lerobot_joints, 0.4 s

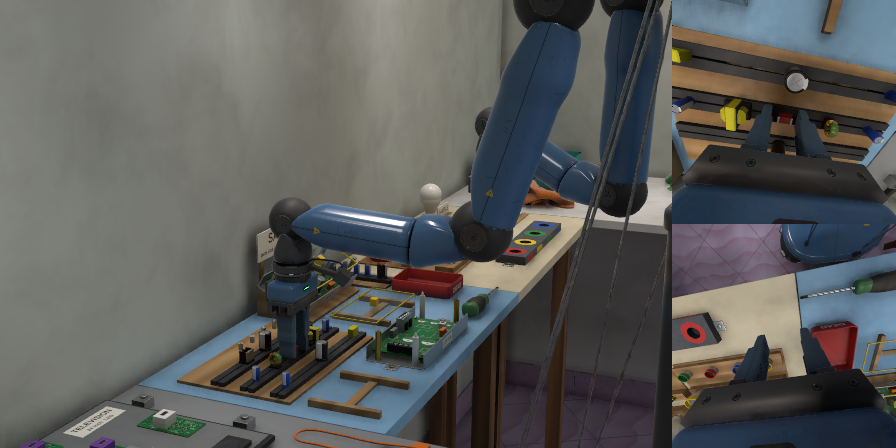R joints 17 -6 120 0 -114 -23, 370 -305 119, 0 0 -100, -9 100 0, 45. L joints 9 9 86 0 -95 -5, 490 280 29, 0 0 -100, -7 100 0, 34. Torso joints 750. Base. Camera -392 1637 650, 49 -84 -24, -86 -50 -1
{"right_j1.pos": 17.3, "right_j2.pos": -6.1, "right_j3.pos": 119.7, "right_j4.pos": 0.2, "right_j5.pos": -113.7, "right_j6.pos": -22.5, "right_grip.pos": 48, "left_j1.pos": 8.9, "left_j2.pos": 9.4, "left_j3.pos": 85.7, "left_j4.pos": 0.0, "left_j5.pos": -95.0, "left_j6.pos": -4.6, "left_grip.pos": 36, "t1.pos": 749.7, "forward.pos": 0.0, "left.pos": 0.0, "turn_left.pos": 0.0}

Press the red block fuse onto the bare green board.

{"right_j1.pos": 17.3, "right_j2.pos": -6.1, "right_j3.pos": 119.7, "right_j4.pos": 0.2, "right_j5.pos": -113.7, "right_j6.pos": -22.5, "right_grip.pos": 48, "left_j1.pos": 9.0, "left_j2.pos": 9.4, "left_j3.pos": 85.7, "left_j4.pos": 0.0, "left_j5.pos": -95.1, "left_j6.pos": -4.7, "left_grip.pos": 0, "t1.pos": 749.7, "forward.pos": 0.0, "left.pos": 0.1, "turn_left.pos": 0.0}
